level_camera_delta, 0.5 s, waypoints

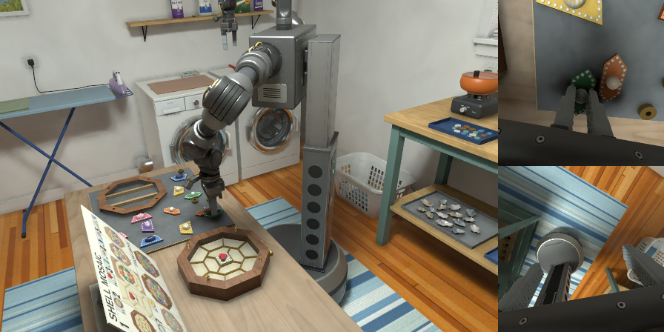R -114 307 2003, 0 100 0, 37 0 93, 110. L -160 720 1074, 0 100 0, -35 0 94, 16. Base. Camera 763, -2 46 89, 100 5 0

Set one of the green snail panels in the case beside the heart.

R501500500 L512434425500493500484
